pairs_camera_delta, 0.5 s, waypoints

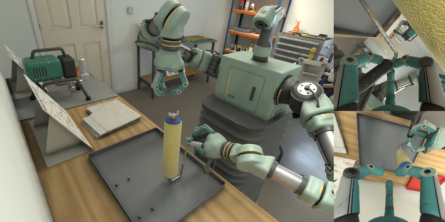R -2 -60 699, -9 86 50, 35 50 -79, 28, tips 0 -22 133, 19 11 132, -19 11 133. L 95 103 804, -67 -18 72, -74 5 -67, 21, tips 0 15 127, 23 -10 132, -15 -5 130. Base. Camera 654, 6 -86 -50

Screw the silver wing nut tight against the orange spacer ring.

R: position x=-56 y=-63 z=+91 rotation rx=+1.5 ry=-15.8 rz=-9.8 grip=+1 thumb thumb_x=+0 thumb_y=+0 thumb_z=+0 index index_x=+0 index_y=+0 index_z=+0 middle middle_x=+0 middle_y=+0 middle_z=+0 | L: position x=-47 y=-12 z=+36 rotation rx=-12.8 ry=-3.3 rz=-16.7 grip=-15 thumb thumb_x=+0 thumb_y=-6 thumb_z=-4 index index_x=-23 index_y=+11 index_z=-17 middle middle_x=+16 middle_y=-1 middle_z=-8 | base forward=+0 left=+0 turn_left=+0.0
